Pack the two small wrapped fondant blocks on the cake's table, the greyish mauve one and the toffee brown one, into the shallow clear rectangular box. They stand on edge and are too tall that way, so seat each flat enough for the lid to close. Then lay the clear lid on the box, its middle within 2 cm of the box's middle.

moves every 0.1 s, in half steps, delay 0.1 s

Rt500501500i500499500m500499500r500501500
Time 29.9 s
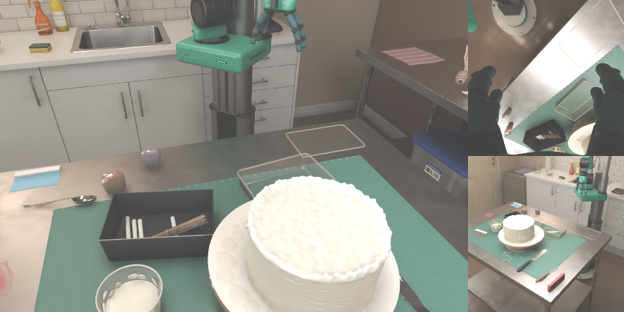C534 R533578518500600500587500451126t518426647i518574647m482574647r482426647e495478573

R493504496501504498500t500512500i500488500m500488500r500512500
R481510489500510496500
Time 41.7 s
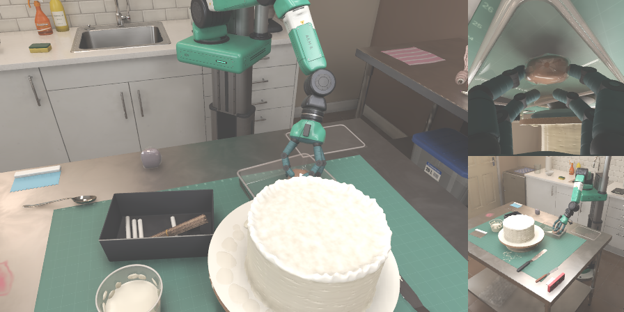C534 R544644440478581446593500462049t518469646i518534646m482517644r482483644e529539518

R502504501t500498500i500502500m500502500r500498500
Rt500496500i500504500m500504500r500496500
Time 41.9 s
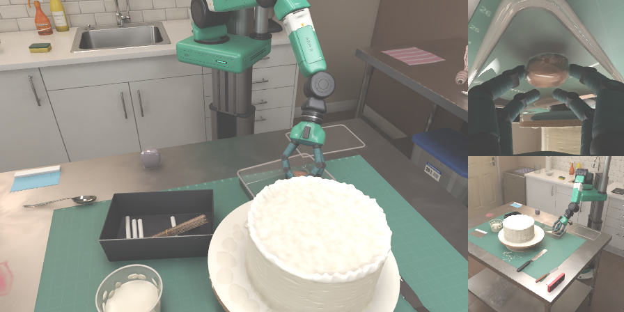C534 R544646440478581446593500462050t518469647i518535647m482517644r482483644e529540518

Rt500493500i500507500m500513501r500487501
Rt500491500i500509500m500518502r500482502
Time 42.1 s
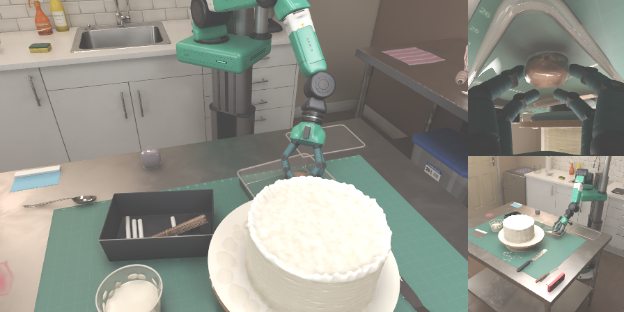C534 R544646440478581446593500462053t518467647i518536647m482518644r482483644e529540518

Rt500496500i500504500m500517502r500483502
Ri500501500r500489502
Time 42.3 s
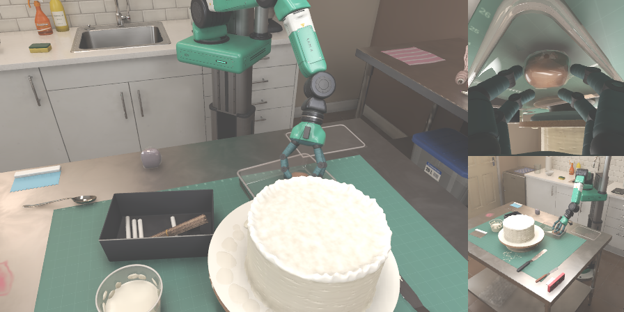C534 R544646440478581446593500462064t518461647i518541647m482528645r482473645e529540518

Ri500499500m500506501r500494501
hold
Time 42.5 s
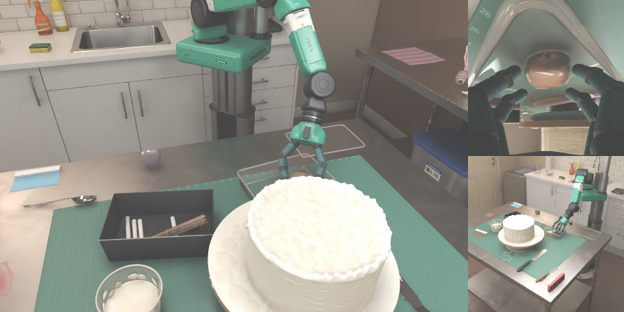C534 R544646440478581446593500462067t518460647i518543647m482537646r482464646e529540518

Ri500499500
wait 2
R500482500
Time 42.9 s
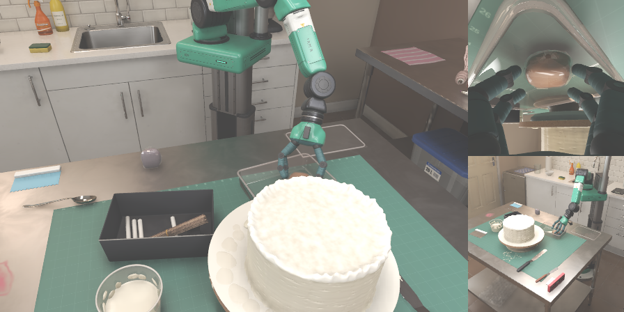C534 R544646440478581446593500462066t518460647i518542647m482539647r482461646e529540518

R499460502
R499434502i500498500
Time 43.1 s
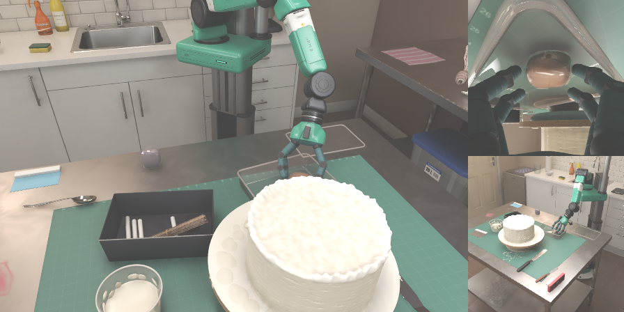C534 R544645440478581446593500462065t518461647i518542647m482539647r482461646e529539518

R493422505503500499500t500496500i500502500m500505500r500495500
R470420507512496499500
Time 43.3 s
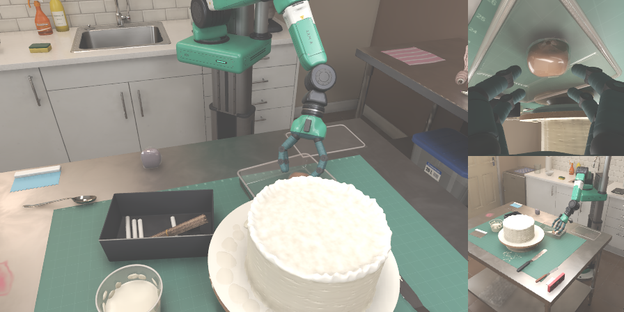C534 R544639441478581446593500462065t518461647i518541647m482539647r482461646e528535520

R443434512521492499500t500496500i500503500
R416464517528488498500
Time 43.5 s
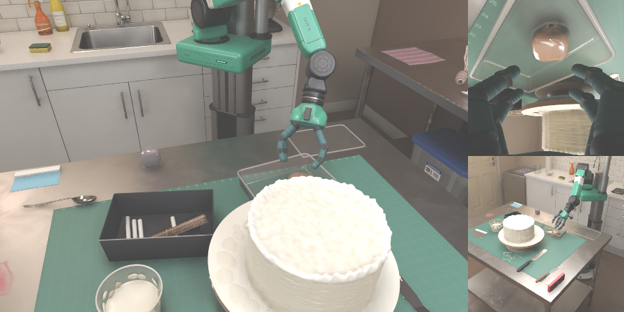C534 R542630441479583448593501463069t518458647i518542647m482542647r482458646e525528522

R402488519532486498500
R395504520535484497500
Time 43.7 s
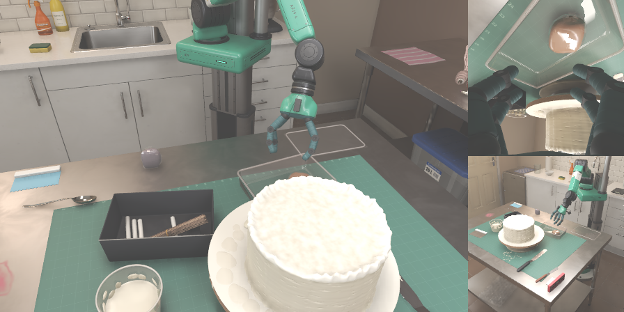C534 R534626443481587455594503467072t518456647i518544647m482544647r482457646e519521522

R395506520537484498500
R394508522538484496500
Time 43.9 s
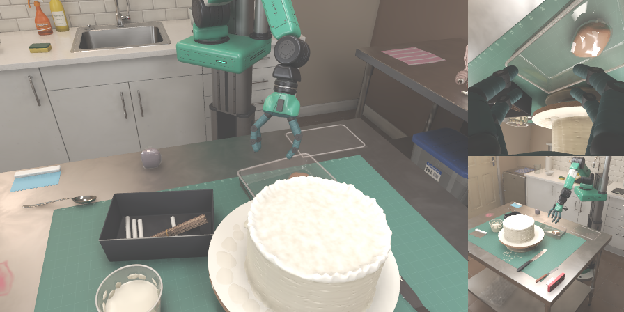C534 R523626445484592464596506473072t518456647i518544647m482544647r482457646e511519520

R394508522538484496500
R395508520537484498500
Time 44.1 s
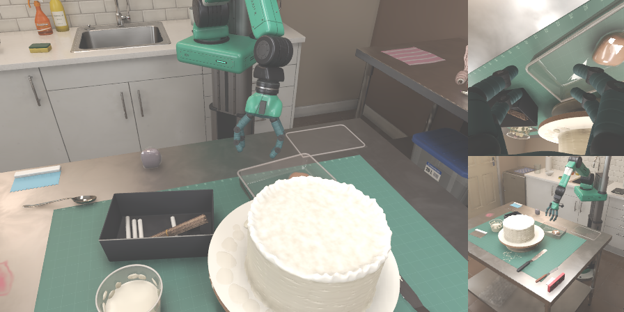C534 R515627447486595473597508477072t518456647i518544647m482544647r482457646e503518518

R395508520537484498500
R395508520537484498500
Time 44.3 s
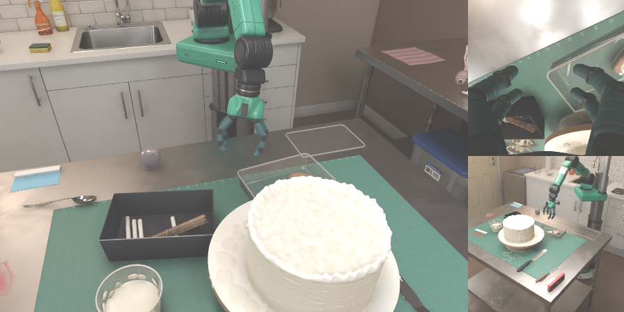C534 R501628450489599488598509485072t518456647i518544647m482544647r482457646e496518516

R395508520535484497500
R395510520537484498500
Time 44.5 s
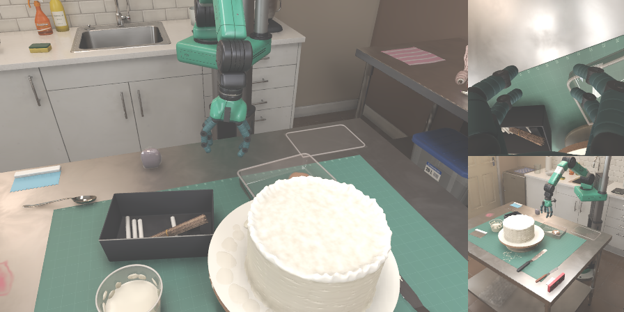C534 R491629453490600500599510492072t518456647i518544647m482544647r482457646e489521513

R395510520537484498500
R395510520537484498500
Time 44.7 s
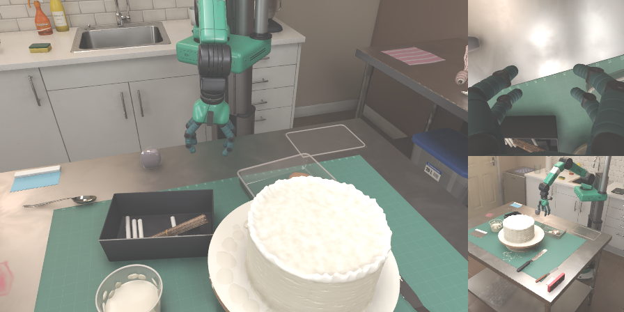C534 R480629455491599511600509499072t518456647i518544647m482544647r482457646e483525510

R395508520535484497500
R395510520537486498500
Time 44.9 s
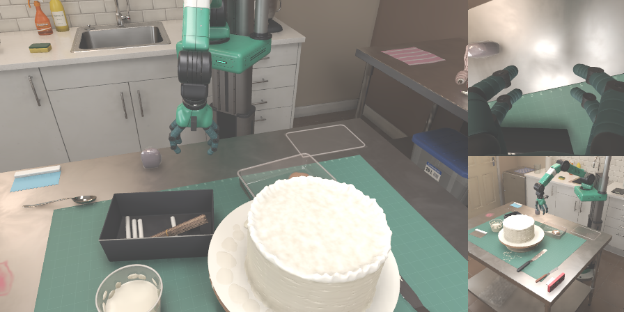C534 R469630457491597524600508505072t518456647i518544647m482544647r482457646e477531507

R395510520537486498500
R404510518532486498500
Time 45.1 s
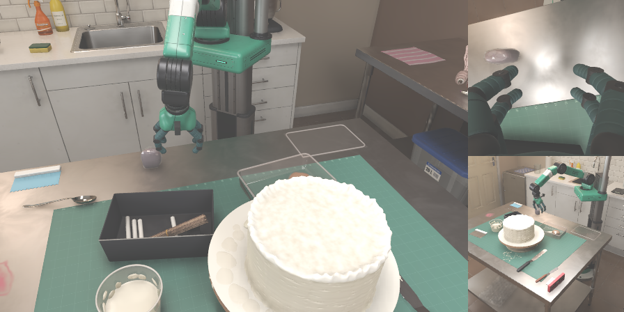C534 R458631460491593535599505512072t518456647i518544647m482544647r482457646e470538505

R416508517530486499500
R439506515522490500500
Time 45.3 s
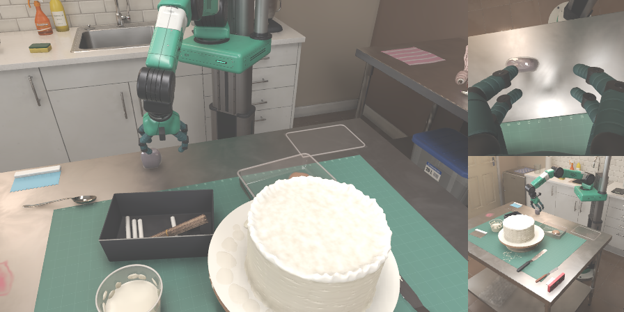C534 R448632461490589545599503517072t518456647i518544647m482544647r482457646e465547502

R463506508513494500500
R483502503506498501500
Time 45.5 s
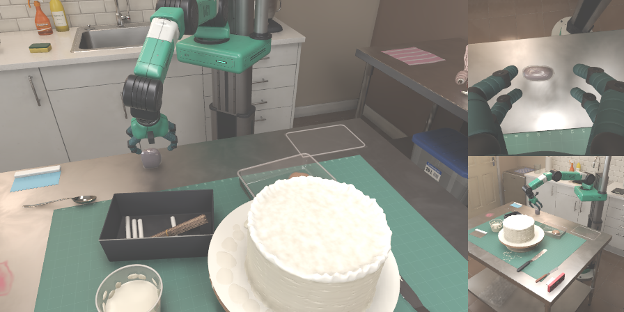C534 R441632463488584552598500521072t518456647i518544647m482544647r482457646e462556501

R493500501
hold
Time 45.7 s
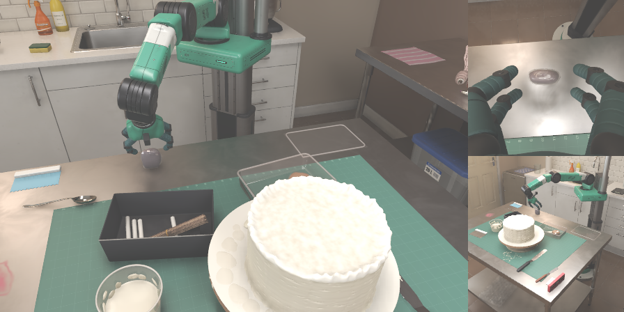C534 R439633464488583554598500522072t518456647i518544647m482544647r482457646e461559501

R500500500
hold
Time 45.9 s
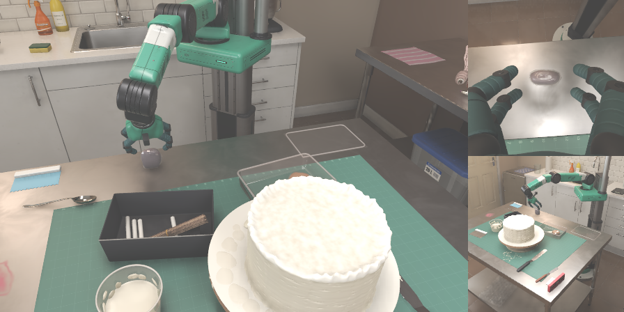C534 R439633464488583555598500522072t518456647i518544647m482544647r482457646e460559501

R500506500
R501520498498500499500
R499534497
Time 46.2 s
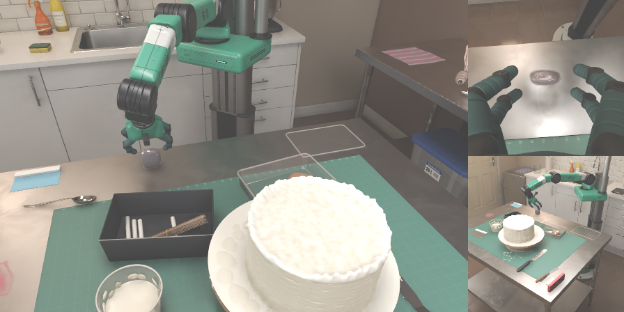C534 R439633464488583555598500522072t518456647i518544647m482544647r482457646e460559501

R499542497498502499500
R497546496496504498500
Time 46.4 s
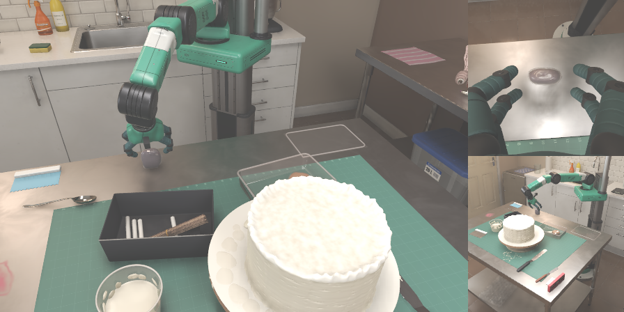C534 R439636464488583554598500522072t518456647i518544647m482544647r482457646e460561500

R497548496
R499544497496502500500
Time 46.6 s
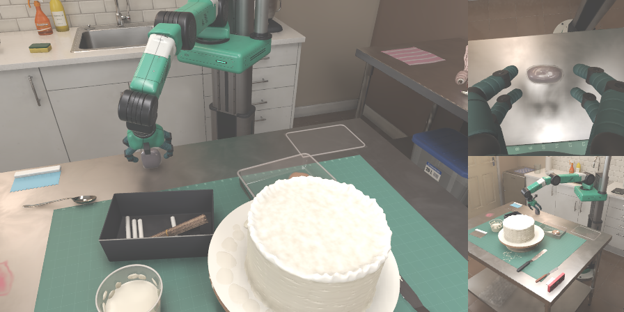C534 R439641463489584554598500520072t518456647i518544647m482544647r482457646e460565500

R501532498
R501518498
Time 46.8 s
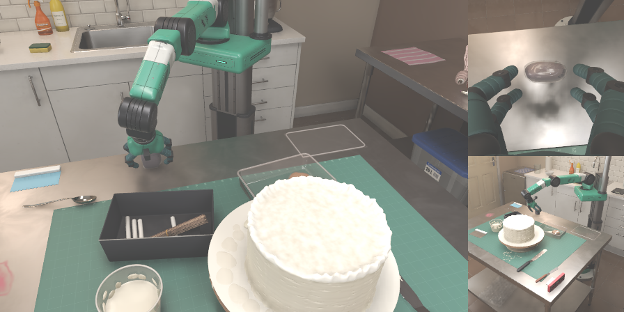C534 R439646463490584553598500520072t518456647i518544647m482544647r482457646e459568500

hold
hold
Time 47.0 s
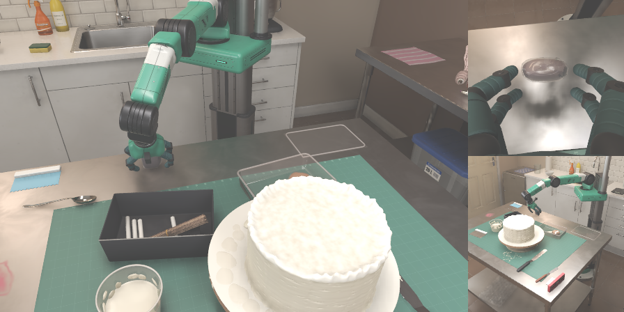C534 R439648463490585552598500519072t518456647i518544647m482544647r482457646e459569500

R500500500
Rt500512500i500488500m500488500r500512500
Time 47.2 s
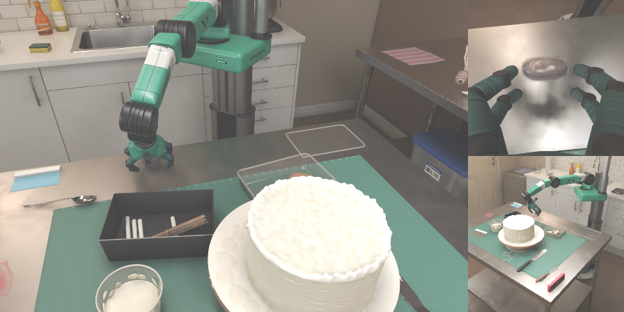C534 R439648463490585552598500519072t518456647i518544647m482544647r482457646e459570500

hold
Rt500512500i500488500m500488500r500512500
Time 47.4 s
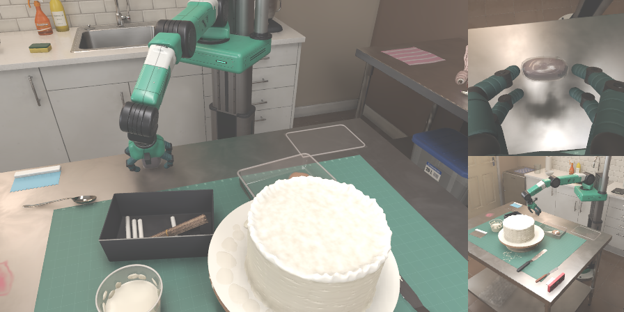C534 R439648463490585552598500519068t518459647i518542647m482542647r482458646e459570500

Rt500509500i500488500m500488500r500512500
Rt500499500i500500499m500488500r500512500
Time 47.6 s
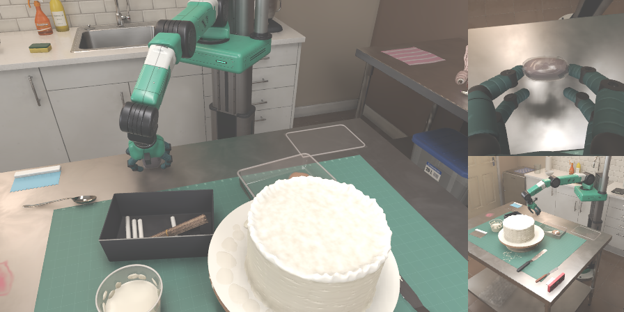C534 R439648463490585552598500519051t518467647i518534647m482532647r482468647e459570500

Rt500503499i500495498m500498499r500502499
Rt500507498i500490497m500496498r500503498
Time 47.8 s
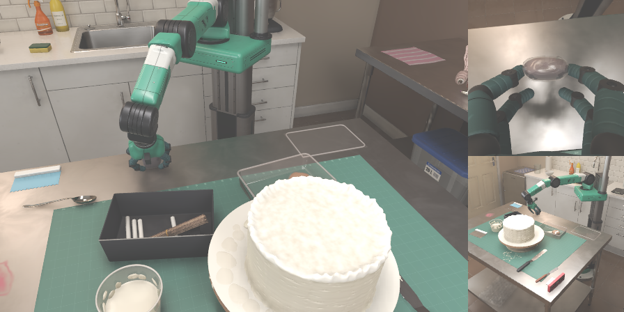C534 R439648463490585552598500519051t518467647i518534647m482524647r482476647e459570500

Rt500511497i500486497m500494497r500506497
Rt500510498r500506498
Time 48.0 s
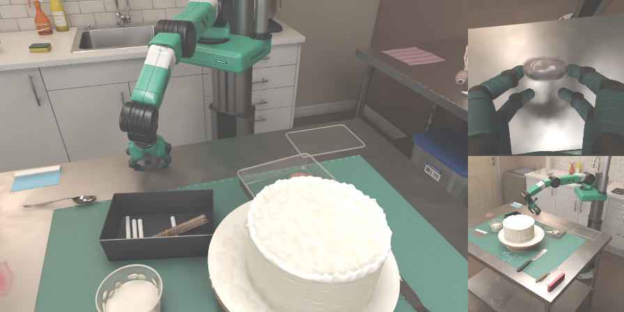C534 R439648463490585552598500519049t518468647i518533646m482524645r482476645e459570500

Rt500511498i500485498m500494499r500506499
Ri500485497
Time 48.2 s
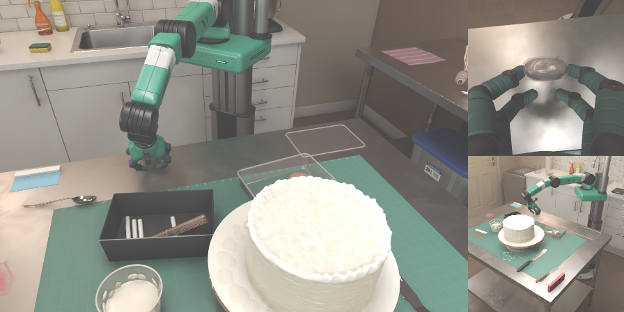C534 R439648463490585552598500519048t518469646i518532646m482519644r482480644e459570500

hold
hold
R503480499498502499500
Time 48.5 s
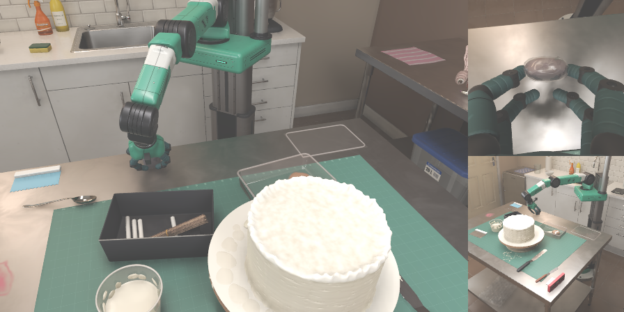C534 R439648463490585552598500519047t518469646i518532647m482517644r482483644e459570500

R508456497494504499500
R521426493488506503500
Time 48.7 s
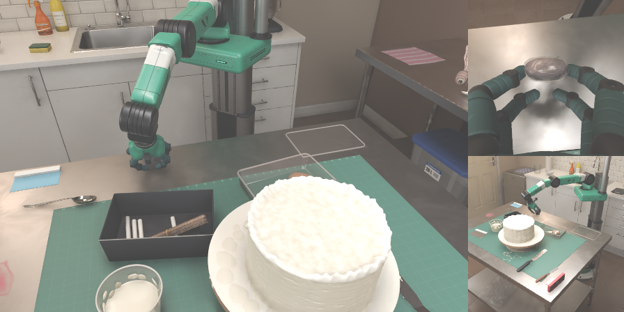C534 R439648463490585552598500519046t518470646i518532647m482517644r482483644e459568500

R539414488481508502500
R563426480472512502500
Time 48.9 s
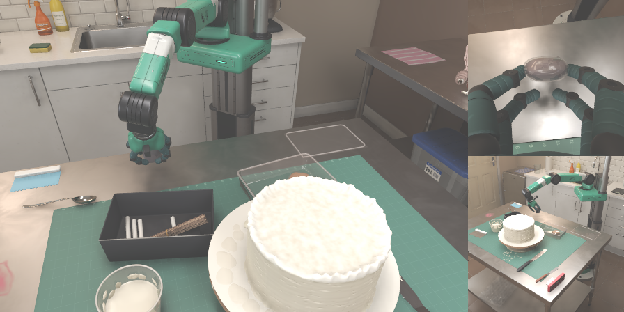C534 R440640462490587549599501517046t518470646i518532647m482517644r482483644e460558501

R579450474465514503500
R593474470462516504500
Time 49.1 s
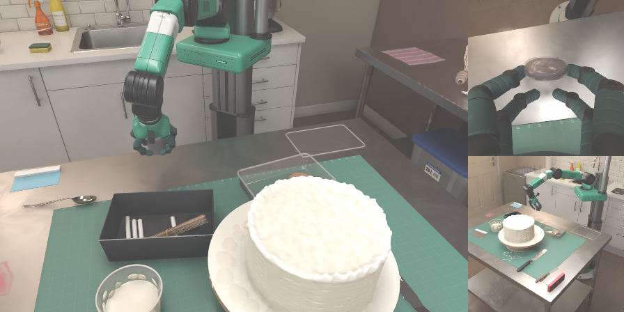C534 R444634461491590543599503514046t518470646i518532647m482517644r482483644e463546503

R598486468462516504500
R598494468462516504500
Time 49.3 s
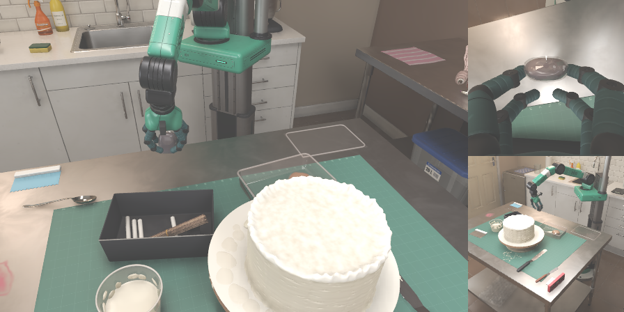C534 R456629457492595529600506507046t518470646i518532647m482517644r482483644e469535506

R596494467462516504500
R597494470462516504500
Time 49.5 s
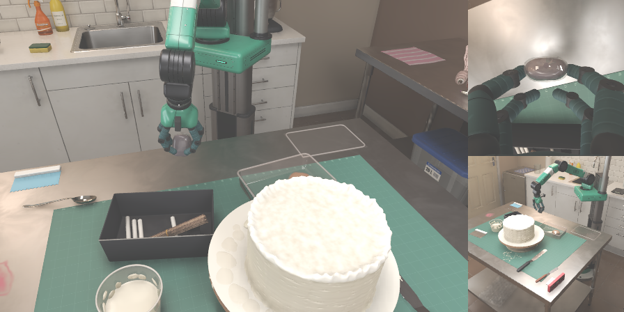C534 R463629454492598520600508502046t518470646i518532647m482517644r482483644e474529508

R597494470462516504500
R597494470461516503500
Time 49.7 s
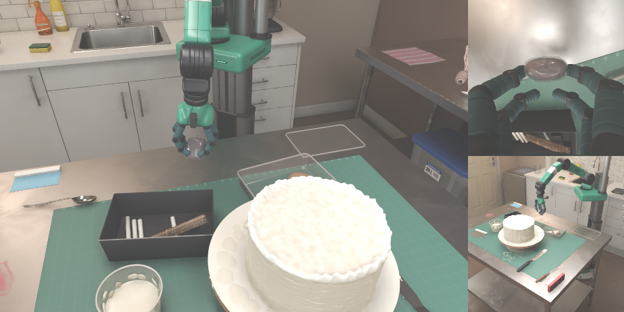C534 R476628449491600504599510494046t518470646i518532647m482517644r482483644e480525510

R596494467462516501500
R596494467462516501500
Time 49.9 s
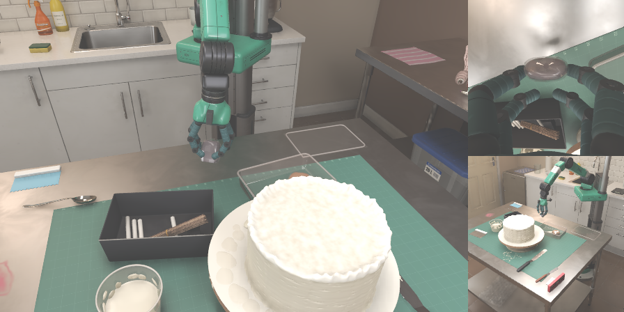C534 R486628446489599491599510487046t518470646i518532647m482517644r482483644e487521513

R596498467462516504500
R600498469462516506500
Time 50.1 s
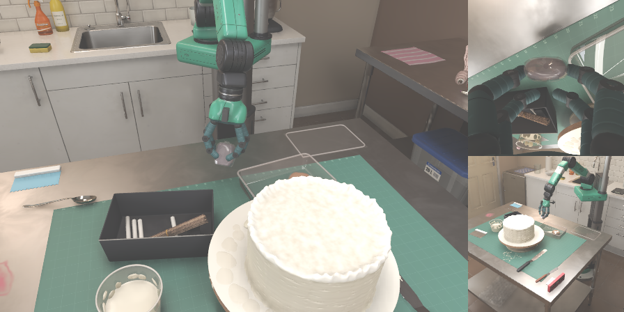C534 R495627442488597478598508480046t518470646i518532647m482517644r482483644e493520514

R600500469462516504500
R593506470463516502500
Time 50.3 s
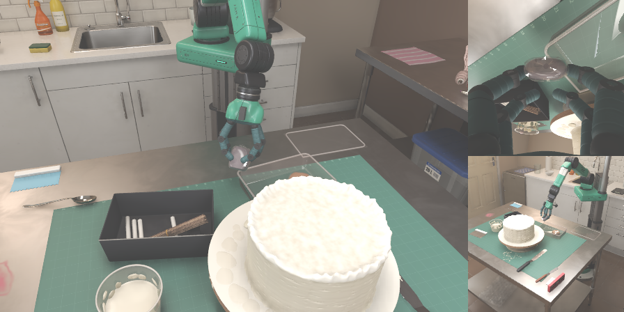C534 R503627439485594469597507475046t518470646i518532647m482517644r482483644e500520516

R580516472468514502500
R561520481475512501500
